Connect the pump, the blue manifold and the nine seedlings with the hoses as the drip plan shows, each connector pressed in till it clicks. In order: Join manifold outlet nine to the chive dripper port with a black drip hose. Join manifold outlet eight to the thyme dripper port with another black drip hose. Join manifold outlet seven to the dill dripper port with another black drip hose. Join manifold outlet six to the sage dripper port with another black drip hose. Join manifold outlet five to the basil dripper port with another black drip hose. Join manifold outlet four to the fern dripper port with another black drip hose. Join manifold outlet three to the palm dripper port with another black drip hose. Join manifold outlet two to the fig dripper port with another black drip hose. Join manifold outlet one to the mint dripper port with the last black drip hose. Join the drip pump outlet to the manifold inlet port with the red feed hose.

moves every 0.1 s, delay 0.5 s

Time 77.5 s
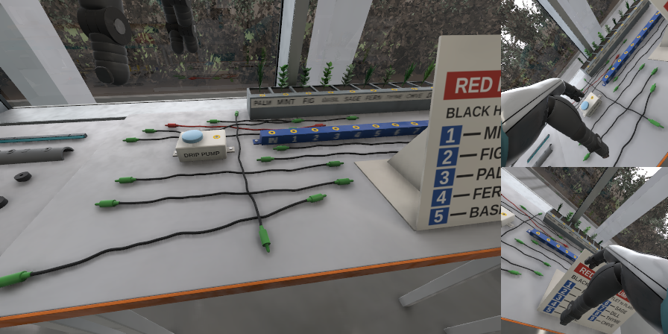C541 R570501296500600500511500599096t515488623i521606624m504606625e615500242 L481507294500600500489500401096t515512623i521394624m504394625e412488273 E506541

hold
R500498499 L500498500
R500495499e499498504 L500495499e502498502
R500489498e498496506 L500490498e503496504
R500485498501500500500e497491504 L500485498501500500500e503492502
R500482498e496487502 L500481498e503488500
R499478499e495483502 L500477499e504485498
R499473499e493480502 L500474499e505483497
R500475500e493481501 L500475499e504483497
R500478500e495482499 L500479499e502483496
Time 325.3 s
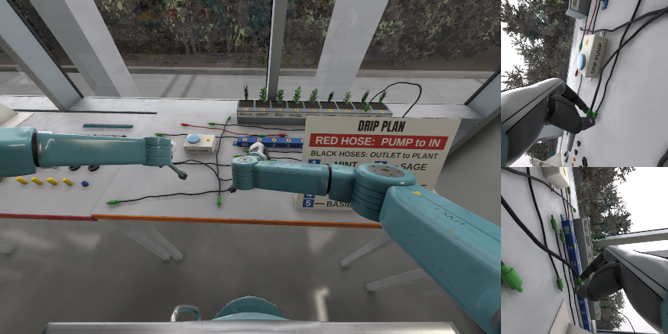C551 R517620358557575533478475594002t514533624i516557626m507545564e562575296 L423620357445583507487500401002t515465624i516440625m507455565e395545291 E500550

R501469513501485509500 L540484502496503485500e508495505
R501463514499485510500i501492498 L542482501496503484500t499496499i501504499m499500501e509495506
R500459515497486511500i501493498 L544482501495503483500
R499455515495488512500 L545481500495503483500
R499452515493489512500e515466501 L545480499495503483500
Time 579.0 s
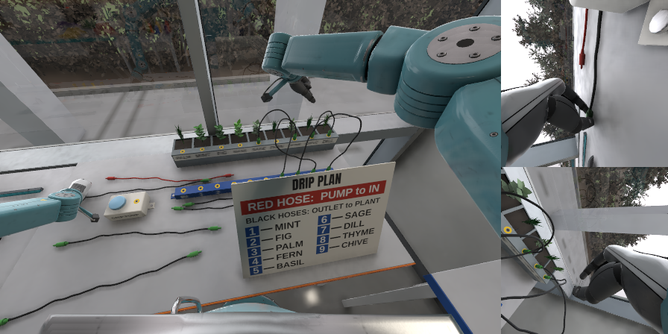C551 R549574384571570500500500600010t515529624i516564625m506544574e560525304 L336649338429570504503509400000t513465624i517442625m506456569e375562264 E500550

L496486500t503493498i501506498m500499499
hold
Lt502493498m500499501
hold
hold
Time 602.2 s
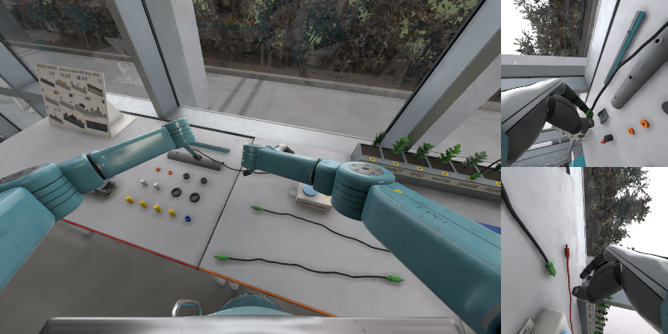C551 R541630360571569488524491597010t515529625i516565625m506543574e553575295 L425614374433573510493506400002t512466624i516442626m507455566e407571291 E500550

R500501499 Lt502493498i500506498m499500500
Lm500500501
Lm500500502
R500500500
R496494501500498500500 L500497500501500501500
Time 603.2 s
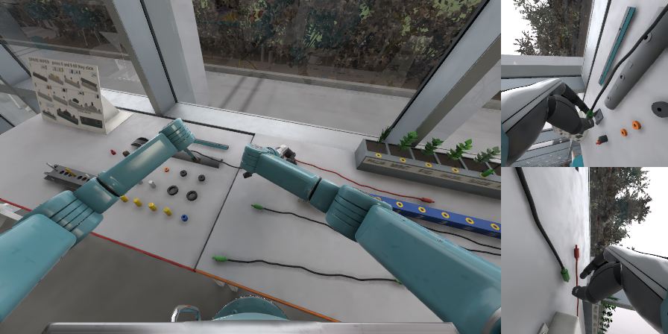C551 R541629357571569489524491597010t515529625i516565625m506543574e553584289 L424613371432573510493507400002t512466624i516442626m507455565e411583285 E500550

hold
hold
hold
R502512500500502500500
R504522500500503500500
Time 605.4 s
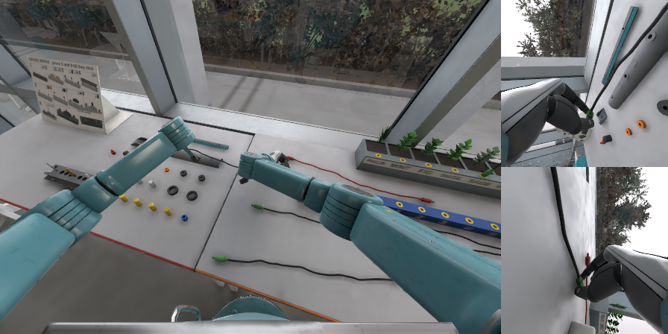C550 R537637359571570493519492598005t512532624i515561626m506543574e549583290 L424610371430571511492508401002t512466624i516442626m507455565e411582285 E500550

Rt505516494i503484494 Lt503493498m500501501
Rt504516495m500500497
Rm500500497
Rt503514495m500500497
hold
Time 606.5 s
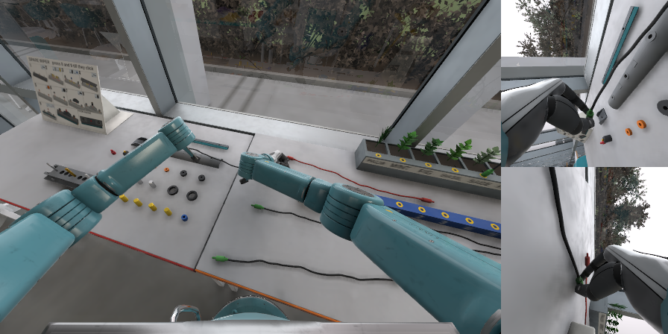C550 R537637359571570493518491598000t513536624i516558625m506544568e549583290 L424610371430571511492508401002t513466624i516442626m507456566e411582285 E500550

R495468509502510514500t503511497i502489496m500501498 L527484488504505485500
R499476510502511514500t502507498i501493498 L526494487504505484500i501507498
R502482509502512514500t502506499i501495499m500501500 L524500487504506484500t501491498i501508498
R503486509503512514500t501506499m500500502 L524503486504507484500t501493498i501506498m500499499
R503488510504511514500 L525503487504507484500m500499500
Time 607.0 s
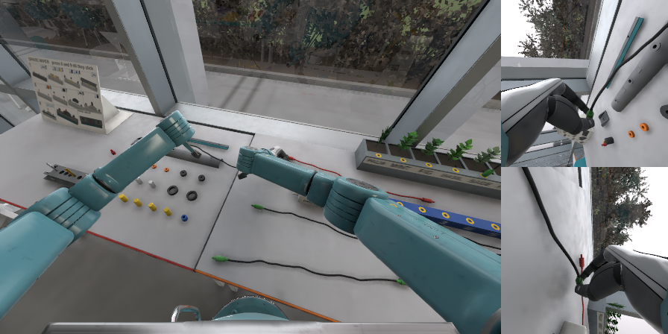C551 R535630359567573491521492597001t513535624i516558625m507544564e551579292 L428604370434574513491510401002t513466624i516442626m507456566e410581286 E500550

R503488510505510514500i501494498m500499502 L526502488504507484500t502493499
R502488510505510514500 L528501489503508484500
R500489510506509515500 L530499490501508484500
R499489510507507515500 L531496491500509484500
R498490509507506514500 L533493492500509484500
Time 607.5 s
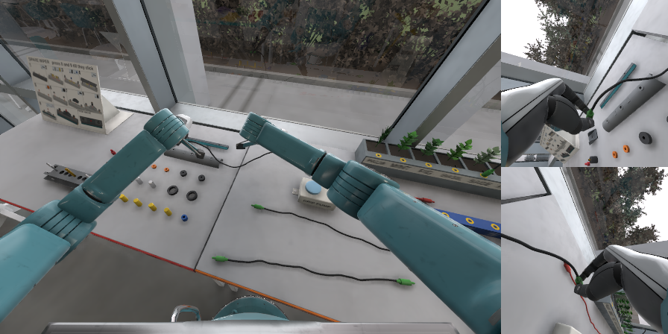C551 R534619364544588484542496591002t514534624i516559626m507545563e553573296 L443601364459588525484520403002t512466624i516442626m507456566e408586280 E500550

R497491509508505514500 L533492494499509484500
R495491509509504514500 L534490495498510484500
R495492509509503514500 L536488496497510484500
R494493509509502514500 L537486497496510485500e511498509
R494493509509501514500 L538486498495510485500
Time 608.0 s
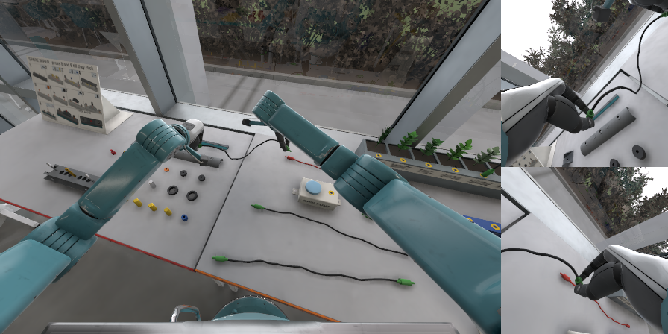C551 R533613370516598488557501582002t513534625i516559626m507544565e557572297 L459601358490594532478530407002t512466625i516442625m507455566e408591275 E500550

R495492509510499514500e515508495 L539488498494510485500
R497493508510498514500 L540491497493509485500
R501492508510497514500 L542494496492509486500
R504493507509495513500 L543498495492508487500
R506492506509493512500t500506498m500500501 L542503495491507488500
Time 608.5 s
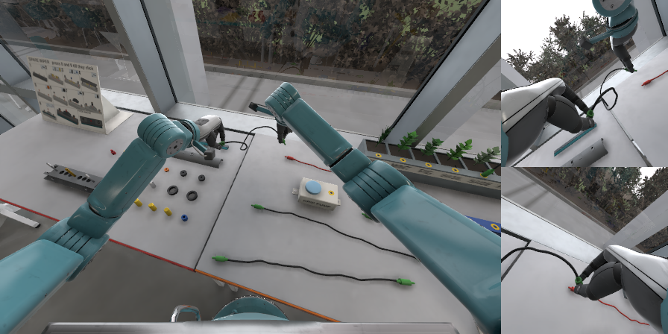C551 R530608375490599504562503578002t513534625i516559626m507544565e562575296 L479596355523594527471533410002t512466625i516442625m507455566e413592277 E500550

R507494504507494510500 L535506495492505490500e517499505
R505497502504497505500e506507494 L519504497495503495500e506498504
Le500499502
hold
hold
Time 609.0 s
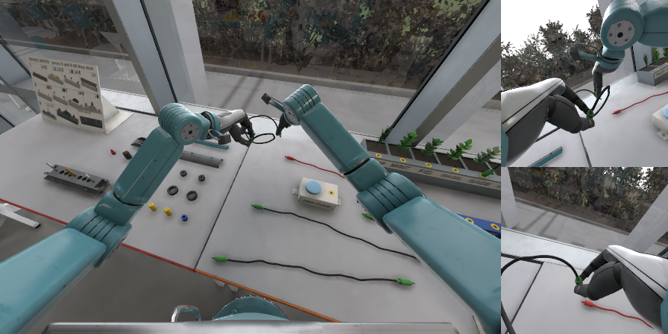C551 R528604380465592519557504582002t513534625i516559626m507544565e570580292 L502591352549587508464529411002t512466625i516442625m507455566e425592282 E500550

hold
hold
Re511490504
R499499500e521480507
Re523475509
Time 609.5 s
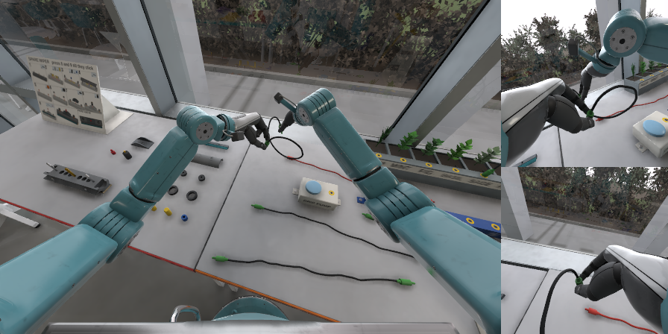C551 R530602381456587524552503585002t512534624i516558626m507544566e574583289 L512592351557582499462525411002t512466625i516442625m507455566e429591283 E500550

Rt502508498i501493498m500500499e521474508
Rt502509497i501491497m500501498e519473508
R501500500t504508498i501492498e516472508
Rt504509498i501491497m500501498e513471507
Rt503510497i501490496e510470507
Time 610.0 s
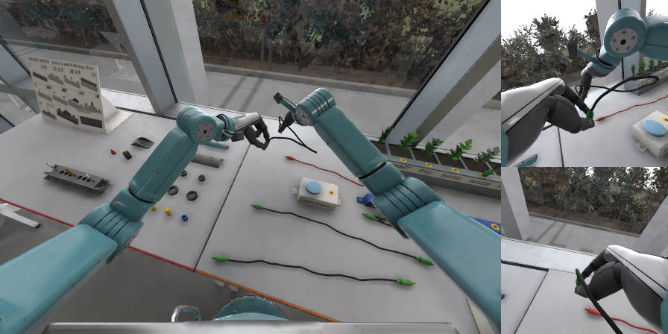C551 R529602381457587524552503585002t512534624i516558626m507544566e578579290 L512592351557582499462525411002t512466625i516442625m507455566e429592283 E500550

Rt502507498i500493498e508470507
Rt502506498m500499501e505470506
R500500500e502469506
Ri501494498m500499502e500469505
Rt502508498i501493497e498469505
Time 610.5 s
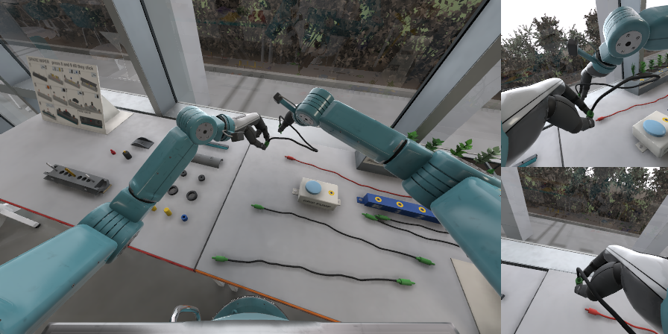C551 R529602381457587524553503585002t513534624i516558626m507545564e587565295 L512592351557582499462525411002t512466625i516442625m507455566e429592283 E500550

Ri501493498e495469505
Rt502507498i501494498e493469504
Re489469504
Re487470503
Re484472503
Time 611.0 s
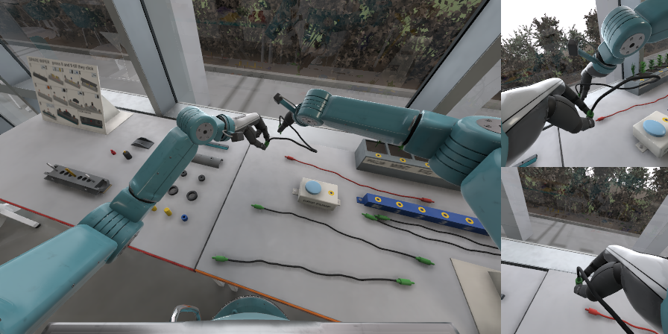C551 R529602381457587524553503585002t514534624i516558626m507544565e589549298 L512593351557582499462525411002t512466625i516442625m507455566e429592283 E500550

Rt501507499e482473502
Ri501493498e480472500
Ri501494498e476473500
Ri501493498e477478500
Ri501494498
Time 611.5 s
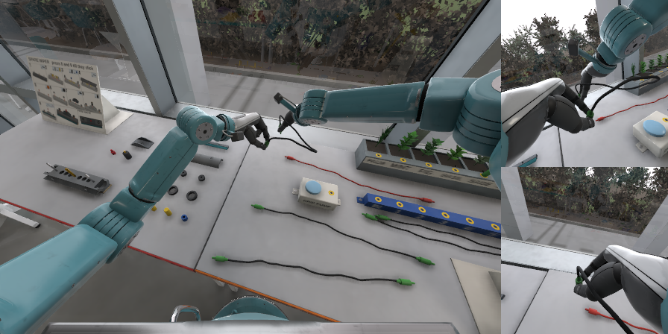C551 R529602381456587524552503585002t514534624i516558625m507544565e585533300 L512592351557582499462525411002t512466625i516442625m507455566e429592283 E500550

R500500500
hold
hold
R500500500 L500500500
hold
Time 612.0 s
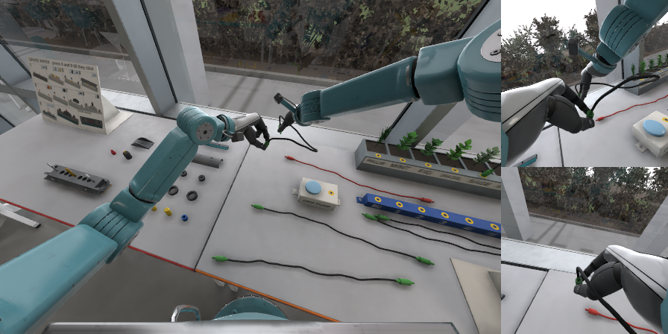C551 R529602381456587524552503585002t514534625i516558625m507544565e574520301 L512593351557582499462525411002t512466625i516442625m507455566e429592283 E500550

B500499500
B499494500
B497487499
B494480499
B492472499
B491465499
B489459499
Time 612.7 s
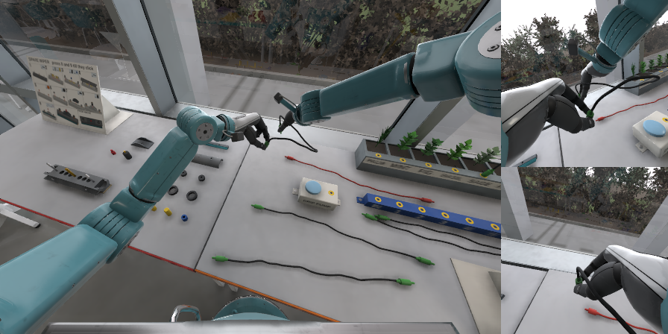C551 R530602381456587523552503585002t514534625i516558625m507544565e573519301 L512593351557582499462525411002t512466625i516442625m507455566e429592283 E500550

B488454498
B486449498
Lt502492498i501505499 B485444498
B484440498
B484437497
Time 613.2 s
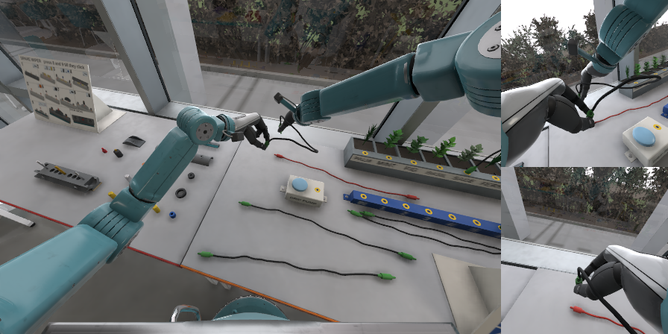C551 R530602381457587523552503585002t514534625i516558625m507544565e574519301 L512593351557582499462525411002t512466625i516442625m507455566e429592283 E500550

B483435497
B482434498
B482434498
B482434497
B483435497
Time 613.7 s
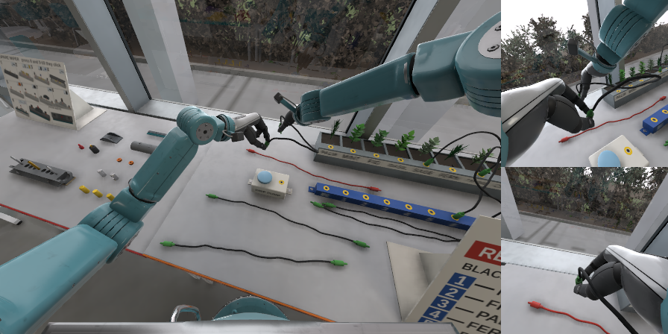C551 R530602381457587523552503585002t514534625i516558625m507544565e573519301 L512593351557582499462525411002t512466625i516442626m507455566e429592283 E500550

B484437498
B484440498
B485443498
B486447498
B487453498
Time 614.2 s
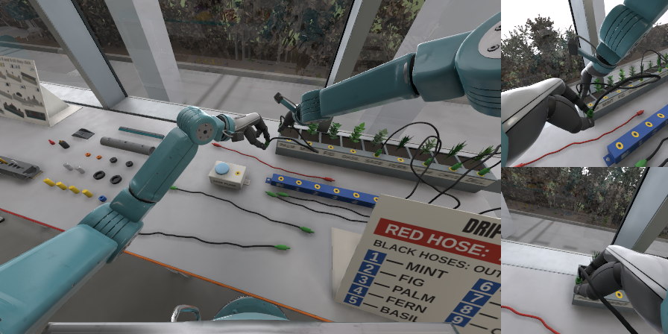C551 R530602381456587523552503585002t514534625i516558625m507544565e573519301 L512593351557582499462525411002t512466625i516442626m507455566e429592283 E500550

B489459498
B491465499
B492471499
B494478499
B496485499
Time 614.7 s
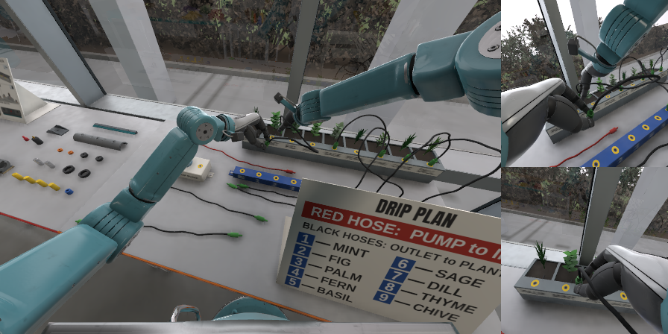C551 R529602381456587524552503585002t514534625i516558625m507544565e573519301 L512593351557582499462525411002t512466625i516442626m507455566e429592284 E500550

B498493500
hold
hold
hold
hold
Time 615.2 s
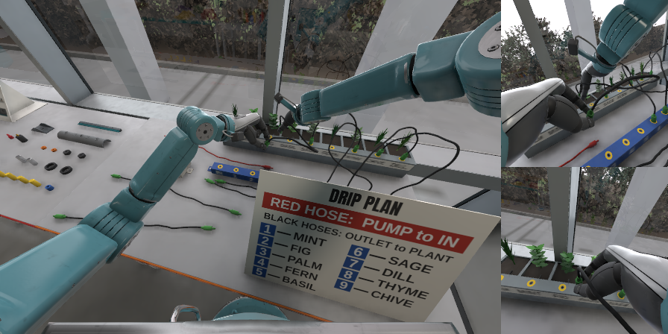C551 R529602381456587523552503585002t514534625i516558625m507544565e573519301 L512593351557582499462525411002t512466625i516442626m507455566e428592284 E500550

hold
hold
hold
R505498501502497503500e515505498 L513505498496501497500e501496504
R510495502504493506500e531511496 L527510495493503494500e503492508
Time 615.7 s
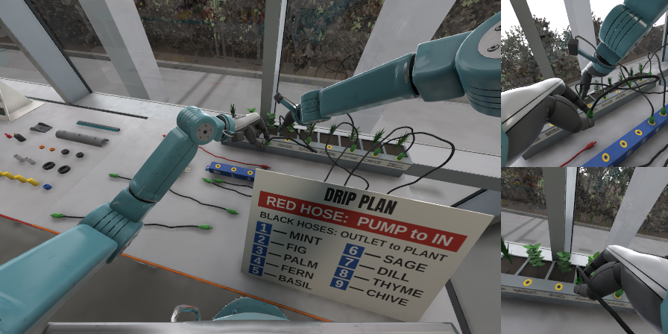C551 R530602381456587523552503585002t514534625i516558625m507544565e573519301 L512593351557582499462525411002t512466625i516442626m507455566e429592283 E500550

R516494503505489508500i501493498e540515493 L537517493490503493500e511494508
R519493504506487509500 L540522492488502493500i501507498e522500503
R520495503505486508500 L540527491487502493500
R519498502504486508500t502509498i501492498 L538530490488501493500t502492497i501508497
R515506502503488507500t502507498i501493498m500501499 L532532491490501493500t502492498i501507498
R511512502503491506500 L526533493492500494500t502491497i501508497m500500499
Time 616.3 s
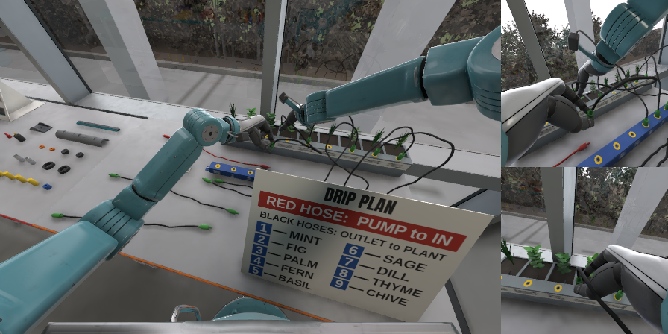C551 R531601382452585524548503588002t514534625i516558625m507544565e580521300 L517595350560580493461522411002t512466625i516442626m507455566e430590285 E500550

R505517502502495505500m499500500 L518530495495500496500t502493498i500506498
R502518501501497504500t501507498m500499501 L511526496497500497500e509502497
R500512500 L505515498m500501501e502500500
R500505500500500501500
R499501500
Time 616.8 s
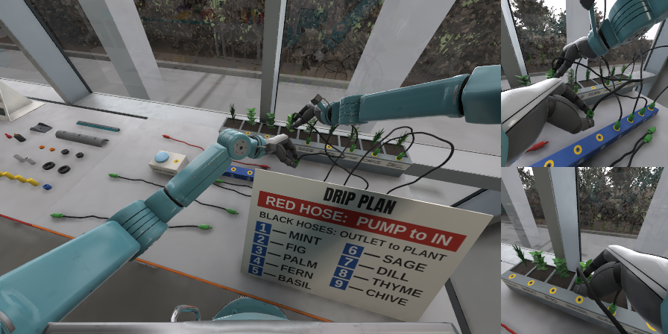C551 R540599383436575517526501597002t514534625i516558626m507544565e593528296 L537609344569568475460507409002t512466624i516442626m507455566e443592284 E500550

hold
hold
hold
hold
R499499501
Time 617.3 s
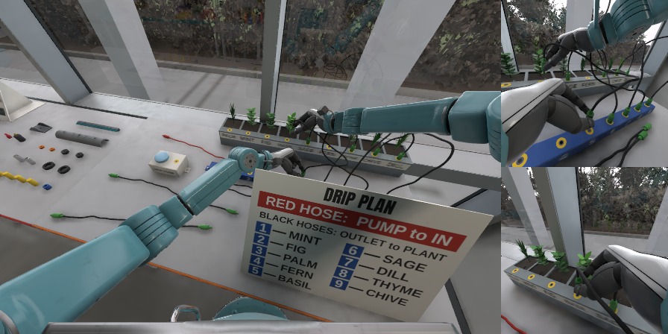C551 R541606383431571514520500598002t514534625i516558626m507544566e595536296 L543619342572563471460504408002t512466624i516442626m507456566e448593282 E500550

hold
R499500500
hold
hold
hold
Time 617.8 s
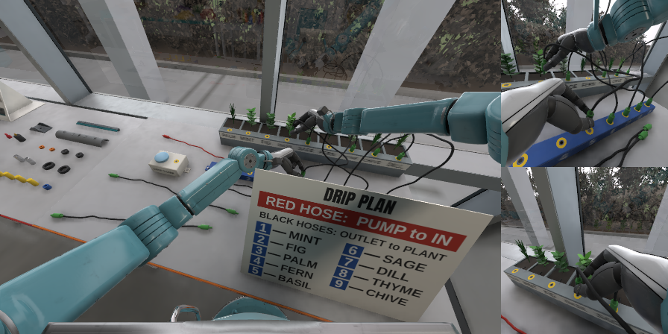C551 R541606383431571514520500598002t514534625i516558626m507544566e595536296 L543619342572563471460504408002t512466624i516442626m507456566e447593282 E500550

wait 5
R496505502498500497500 L504505498495500500500e503496504
R493510503497500494500t502510497i501490497 L506510497490500499500t502489497i501509497e505492507
R494510503498500494500t502515495i502486495m500501499 L505511498492500500500t503486496i502512496m500499499e504493507
R498509501499500497500t502514496i502487496m500501498 L502510499496500500500m500499498e502496504
R500508500 L501508499e500497503
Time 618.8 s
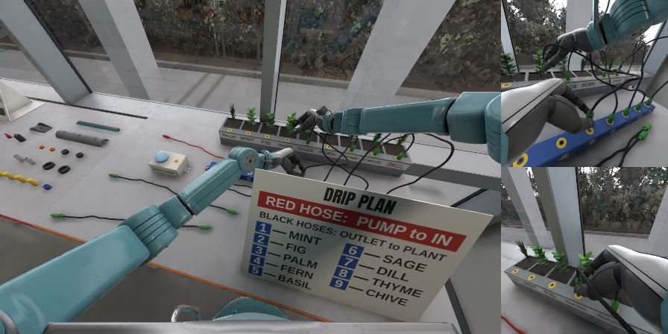C551 R541606383431571514520500598002t514534625i516558626m507544566e595536296 L543619342572563471460504408002t512466624i516442626m507456566e447593282 E500550

R499507500 L500507500m500500498e499497502
R499507500 L499506501e499498502
R500506500 L499506500e499499502
R501505499t502515495i502485495m500500499 L499506499e498498502
R500505499t503518494i503482493 L500507499t502484495i502514495e499499502
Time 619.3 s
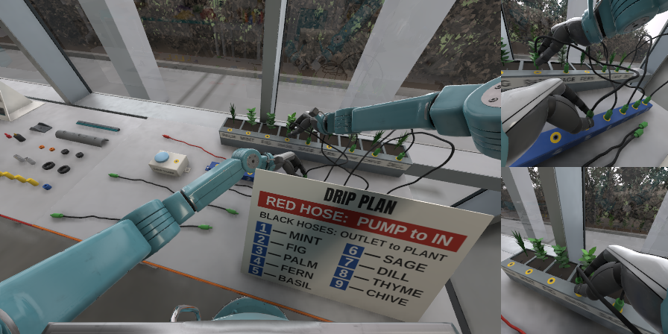C551 R539610384436576512520502598001t514535625i516558626m507545565e589535299 L545623341572560465460495409001t512465624i516442626m507455565e449591285 E500550

R500505500t503520493i504480492 Lt502481493i503517493
Rt503523491i504478490 Lt502479492i504519492
Rt503525490i503476489 Lt502477491i504522491
Rt504528488i501474487 Lt501475490i502524489
L500504500t502474489i500525488
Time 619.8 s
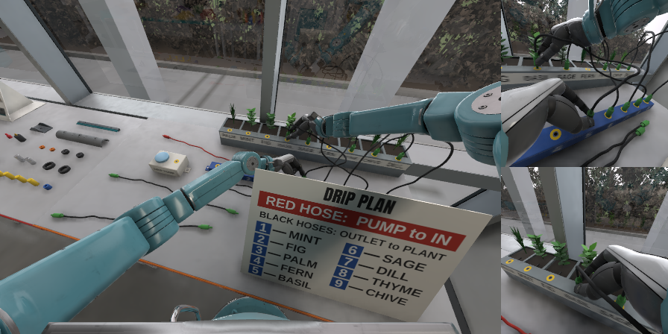C550 R539613384435575512520502598001t514535625i516558626m507545563e589538299 L545625341573559465460495408001t513465624i516443626m507455563e448589286 E500550

R501504500
R501507499
R501509499
R501509499
R501508499
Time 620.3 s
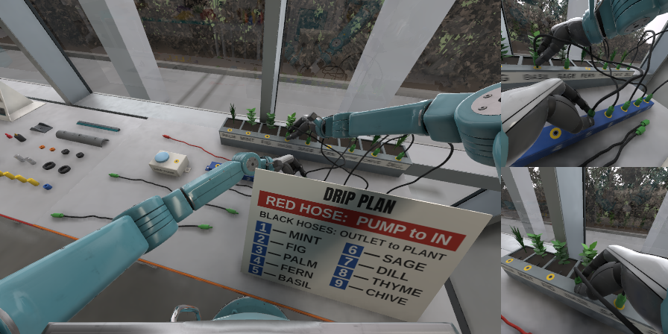C550 R539613384436576512520501598001t514535625i517557626m507545563e589538299 L545625341573559465460495408000t513464624i518443626m507455563e448589287 E500550

hold
hold
R501497500 L500503500
R502487501 L500501500
R503482501 L500501500
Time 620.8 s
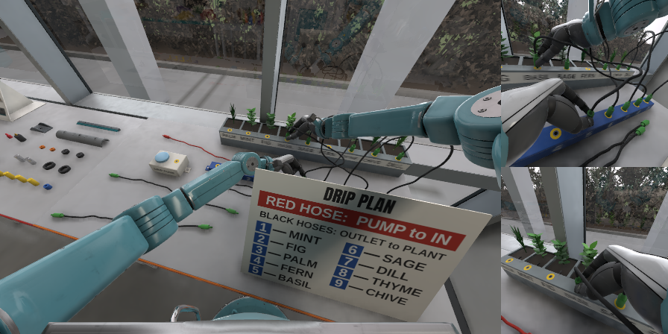C550 R539614384436576513520501598001t514535625i516557626m507545563e589539299 L545625341573559465460495408000t512464624i517443626m507455563e448589287 E500550

R506485499t506525490i504477490 L500501499t506474489
R504493499t505517494i503484494
R502498500t505514496i502488496
hold
Ri501487495
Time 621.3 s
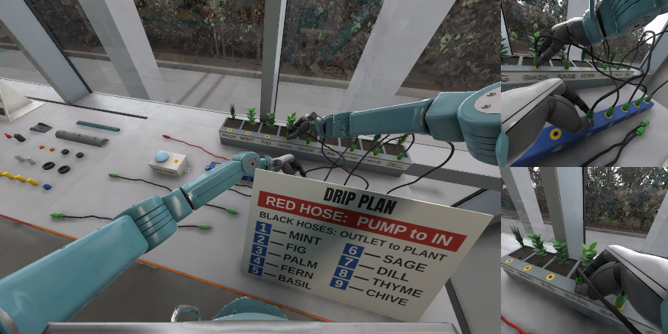C551 R539612384436576512520502598001t513535624i516557626m507545563e589536299 L545625341573559465460495409000t512464624i517443626m507455563e448589286 E500550

hold
hold
hold
R500501501
hold
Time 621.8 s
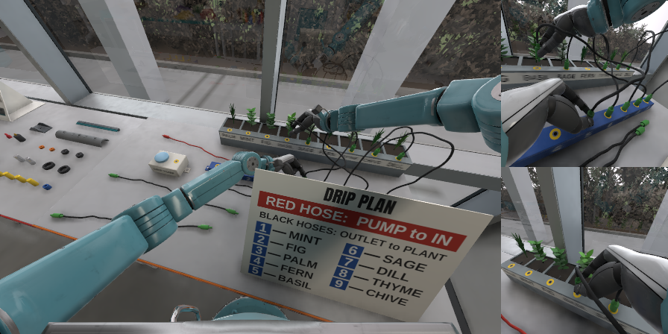C551 R540607384435575512520502598001t515535625i517558626m507545563e589532298 L545625341572559465460495409000t512464624i517443626m507455563e448589286 E500550

hold
hold
hold
hold
hold
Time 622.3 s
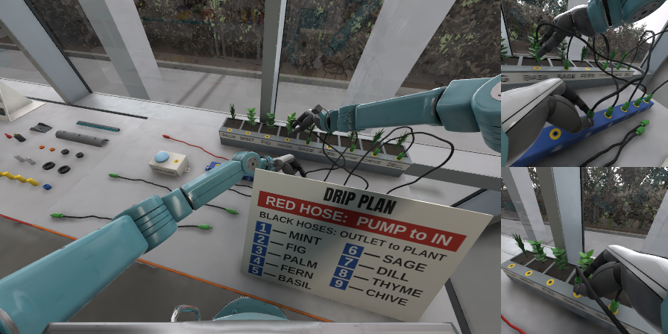C551 R540607384436575512520502598002t515535625i516557626m507545563e589532298 L545625341572559465460495409000t512464624i517443626m507455563e448589286 E500550

Rt501514495
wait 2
R498503499502500499500
R497506499504500499500
R498507500504500500500
R500507501503500500500
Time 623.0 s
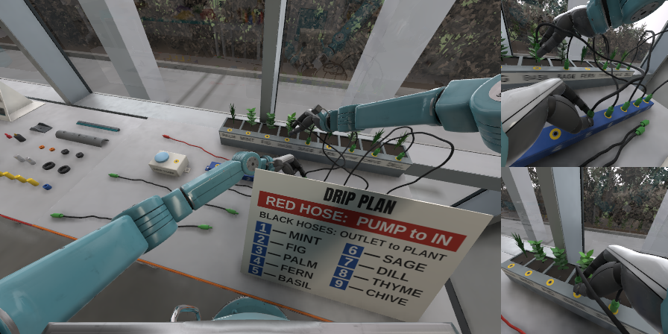C551 R540608384436576512520502598002t515535625i516557626m507545563e589532298 L545625341572559465460495409000t512464624i517443626m507455563e448589286 E500550

R500508500
R500508500
R500507500
R500505500 Lt507474489
R500506499t502516495i503485495
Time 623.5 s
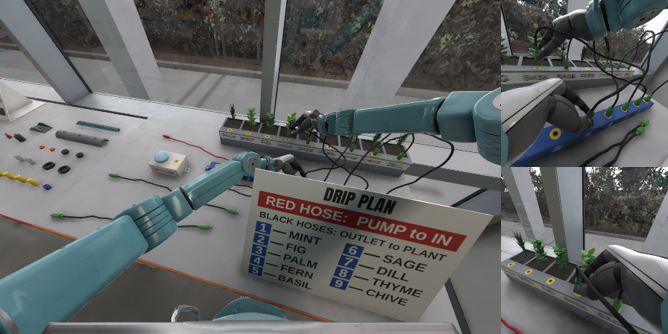C551 R539609384436576515520498598002t515535625i516557626m507545563e592538297 L545625341572559465460495409000t512464624i517443626m507455563e448589286 E500550

R500508499t502519494i503483494
Rt502521492i503480492
R500507499t501523491i503477490
Rt501525489i505475488
Rt501527489i505473487
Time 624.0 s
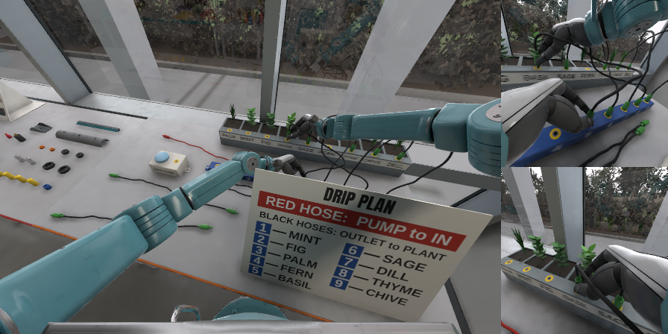C550 R539612384436575516520496598001t515535625i516557626m507545563e593542297 L545625341572560465460495409000t512464624i517443626m507455563e448589286 E500550

hold
R499504499
R499497500
R500490500
R503487500t502526489i504474488
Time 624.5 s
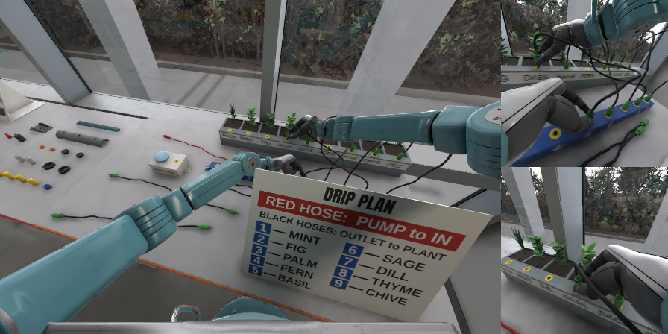C550 R539613384436575516520496598000t516536624i517557626m507545563e594543297 L545625341572559465460495408000t512464624i517443626m507455563e448589287 E500550

R505489499t503519493i503481492
R504495499t503513496i501487495
R501498500t504513496
hold
R500500500
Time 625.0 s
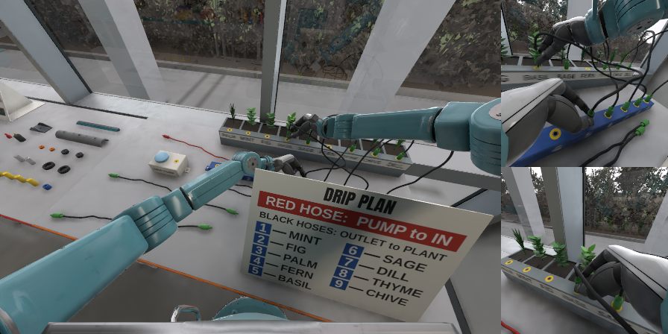C551 R539611384436575516520496598000t514536624i517557626m507545563e594540296 L545625341572559465460495409000t513464624i517443626m507455563e448589286 E500550

hold
hold
hold
hold
hold
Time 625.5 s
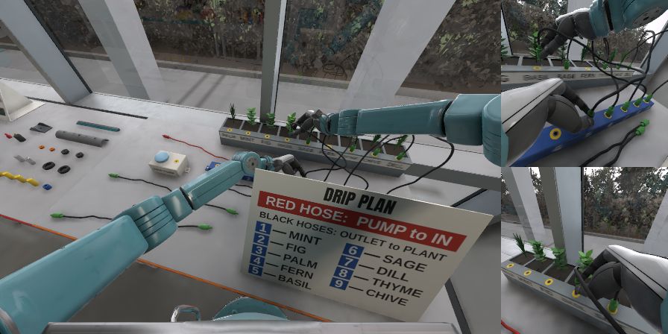C551 R541608383436575516520496598001t513535624i516558626m507545563e595537296 L545625341572559465460495409000t513464624i517443626m507455563e448589286 E500550

hold
R496503502496500502500
R493506503493500504500
R494506504494500503500t504515495i503485495
R498507502t503514496i502486496
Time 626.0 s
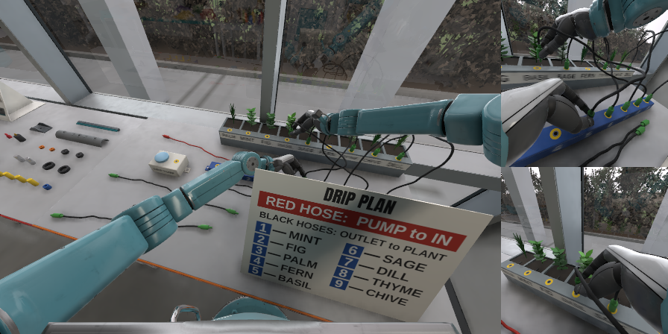C551 R541608383436575516520496598001t514535625i516558626m507545563e595537296 L545625341572559465460495409000t513464624i517443626m507455563e448589286 E500550

R500507501499500500500
R500508500i502486495
R499507500
R501507499t503516494i503484493
R502507499t503519493i503482492 Lt508474490
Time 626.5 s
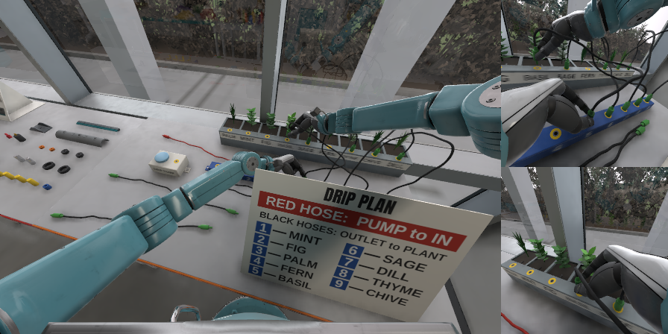C551 R539610384433574511520504598001t514535625i516558626m507545563e588534299 L545625341572559465460495409000t513464624i517443626m507455563e448589286 E500550

R502508499t503522492i503479491
Rt503524491i504477490
Rt503526489i501474488
Rt508526489i496474487
Rt506518492i501483491
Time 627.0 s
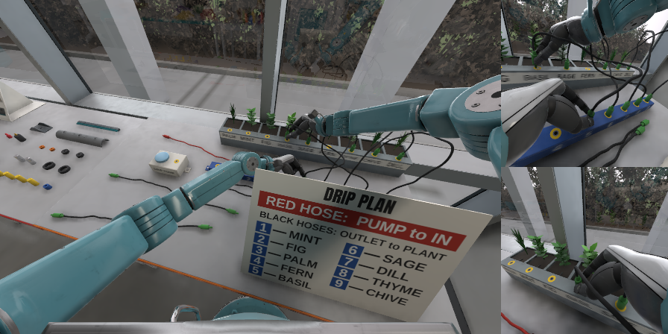C550 R538612384434574510520504598001t515535625i516557626m507545563e587537300 L545625341572560465460495409000t513464624i517443626m507455563e448589286 E500550

R503505500498500502500t508516493
Lt506475489m500499499
Rt509515493 Lt505482494i502517493
Lt504488496i501512495
R501501501500500500500
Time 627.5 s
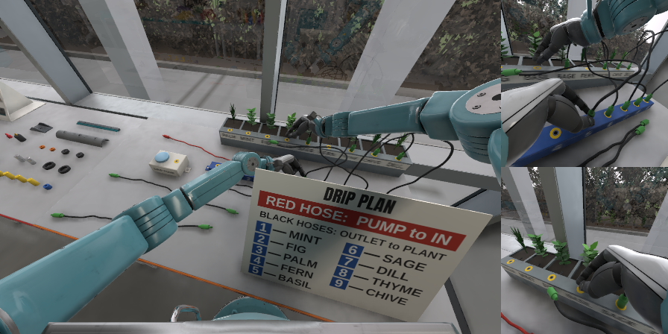C550 R538613384435575511520503598000t510546621i519546622m507545563e587537300 L545625341572560465460495409000t514464624i517443626m507455563e448589287 E500550

Lt503488496i502512496
Rt508514493i503487493 Lt499492497
hold
Rt508514493i504488493
Rt507512494i504489494m500501499 Lt500492497i501507497
